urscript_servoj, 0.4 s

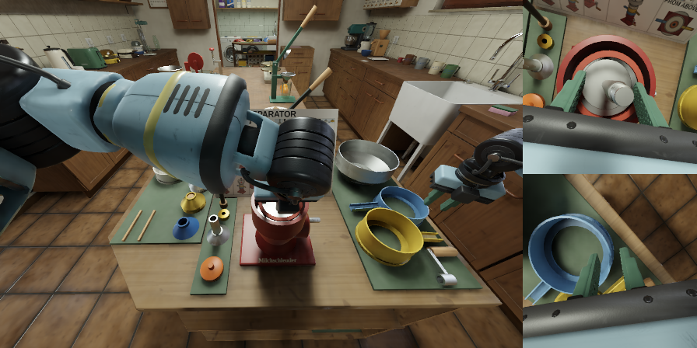R joints 130 73 -105 94 -96 78 52, 522 -503 891, 15 -10 -98, -50 -86 1, 28. L joints 138 6 -98 108 -101 85 103, 464 -44 983, 47 1 -88, 1 -100 -1, 64. Torso joints 378. Base. Head 0 42. Camera 208 0 1287, 74 0 -67, 0 -100 0
servoj([2.2607, 1.2738, -1.8378, 1.6409, -1.6714, 1.3662, 0.9072]) # right
rq_move(189) # right
servoj([2.4151, 0.1095, -1.7022, 1.8865, -1.7572, 1.4854, 1.7988]) # left
rq_move(106) # left
set_torso([0.378])
set_base([0.000, 0.000, 0.0000])
set_head([-0.0013, 0.7316])

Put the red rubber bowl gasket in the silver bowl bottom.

servoj([2.3820, 0.1077, -1.7328, 1.8918, -1.7994, 1.4664, 1.8151]) # left
rq_move(98) # left
